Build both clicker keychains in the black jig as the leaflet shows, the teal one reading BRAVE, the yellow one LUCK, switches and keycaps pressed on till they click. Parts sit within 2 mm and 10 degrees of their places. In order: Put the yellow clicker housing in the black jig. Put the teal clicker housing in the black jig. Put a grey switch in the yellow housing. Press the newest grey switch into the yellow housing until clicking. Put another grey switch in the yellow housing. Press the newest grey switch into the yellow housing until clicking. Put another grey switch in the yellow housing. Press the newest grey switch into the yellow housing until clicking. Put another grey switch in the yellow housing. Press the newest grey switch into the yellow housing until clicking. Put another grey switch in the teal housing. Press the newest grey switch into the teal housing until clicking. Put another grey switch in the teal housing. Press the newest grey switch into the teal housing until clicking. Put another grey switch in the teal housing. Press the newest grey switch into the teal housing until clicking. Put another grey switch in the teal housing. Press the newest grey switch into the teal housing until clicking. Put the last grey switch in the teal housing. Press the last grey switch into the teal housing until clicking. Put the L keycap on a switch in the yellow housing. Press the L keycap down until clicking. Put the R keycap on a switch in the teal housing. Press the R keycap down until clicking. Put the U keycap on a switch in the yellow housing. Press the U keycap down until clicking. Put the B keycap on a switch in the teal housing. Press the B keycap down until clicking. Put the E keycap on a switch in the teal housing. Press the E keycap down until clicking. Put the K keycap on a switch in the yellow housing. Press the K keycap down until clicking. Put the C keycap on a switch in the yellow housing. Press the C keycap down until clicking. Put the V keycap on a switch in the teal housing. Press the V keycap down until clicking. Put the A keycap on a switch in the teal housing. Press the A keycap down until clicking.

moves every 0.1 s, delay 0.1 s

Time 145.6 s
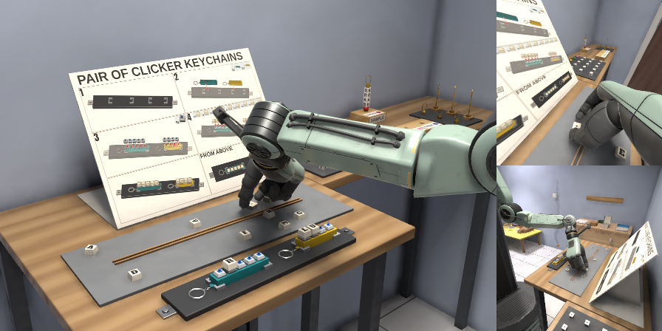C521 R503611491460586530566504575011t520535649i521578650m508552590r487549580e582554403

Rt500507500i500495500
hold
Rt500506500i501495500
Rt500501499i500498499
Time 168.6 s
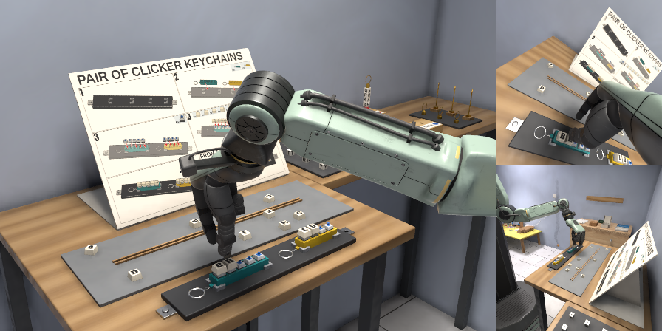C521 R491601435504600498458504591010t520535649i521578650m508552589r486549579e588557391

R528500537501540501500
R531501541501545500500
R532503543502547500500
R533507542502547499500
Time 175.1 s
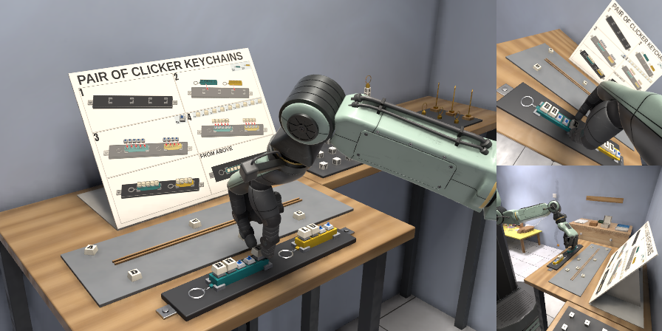C521 R506605438509600497443507582011t519534649i521577650m508553583r486549574e602559389

R500496501m500500503r500500503
R499493502i500499500m499500503r500500502
R496493507
R494494511
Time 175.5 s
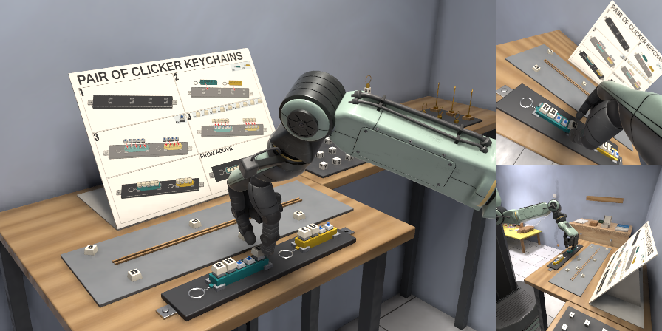C521 R505603439508600497443507582011t519535649i521578650m508552589r486549579e600559389

R494497511
R495501509
R497503505
R499505501
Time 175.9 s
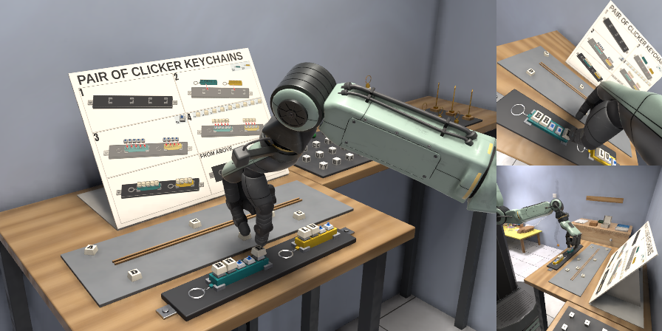C521 R503602443509600497443507582011t519535649i521578650m508552589r486549579e597559391

R500509500
R501512500
R501512500
R501511500500500500500
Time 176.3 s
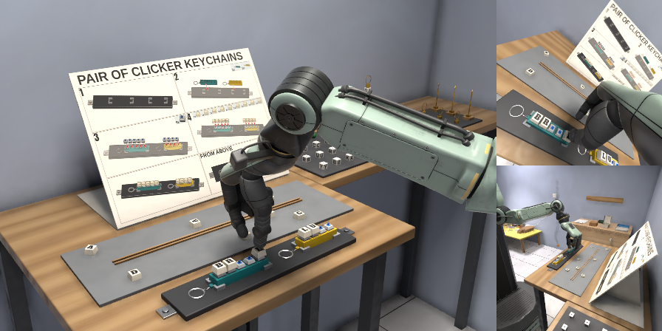C521 R502604443508600497443507582012t519534649i521578650m508552589r486549579e597558391

hold
R502511500t502502500
R502510500
R502503500
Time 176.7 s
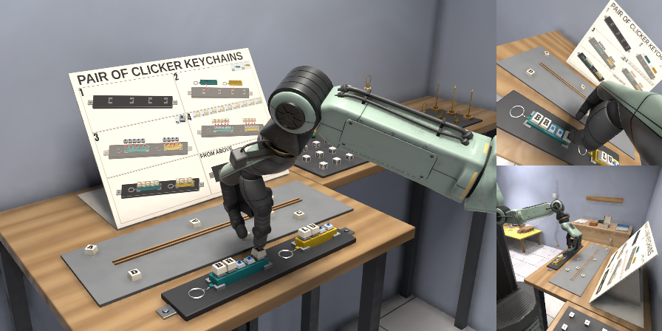C521 R502604443508600496443508582012t518533649i521578650m508552589r486549579e597558391

R502496500501499500500t503503500
R501495504502495501500t502502500
R502496509502490501500t500500501
R504499514501483501500t499499500
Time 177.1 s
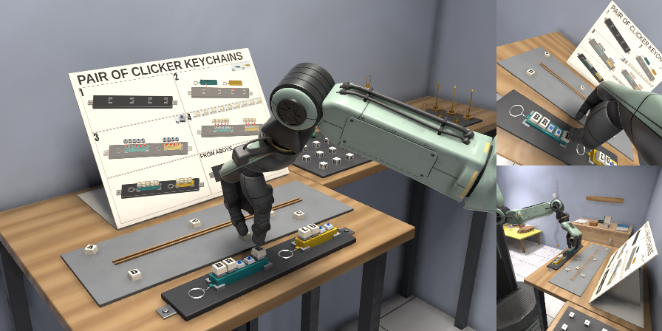C521 R502602444508600497440507580009t521536649i521578650m508552589r486549579e597559391

R505499520500477501500
R505500522500475502500
R504500523500475502500
R505500522500475502500
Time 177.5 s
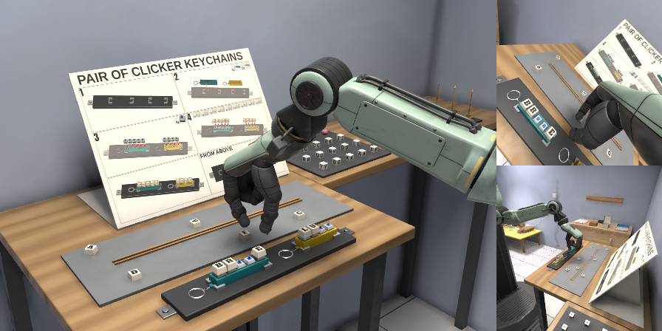C521 R504602452507600500418506557010t520535649i521578650m508552589r486549579e599559393

R505499522500475502500
R505499523500474501500
R505500523499474501500
R505501524499473501500
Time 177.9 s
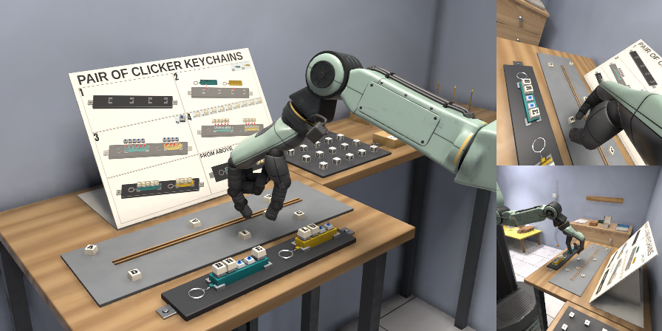C521 R506602463504600502401504516010t520535649i521578650m508552589r486549579e594556404

R506502525499471501500
R506503527499470501500
R505505526499471501500
R505507524498474501500
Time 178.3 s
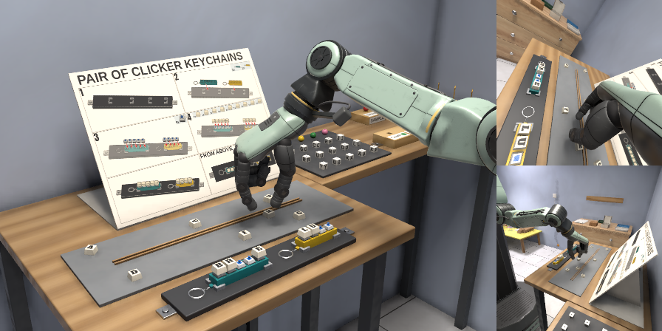C521 R508603473501600502403502478010t520535649i521578650m508552589r486549579e588552416

R504508520498477501500
R503507516499482500500
R502505510500488500500
R502502504
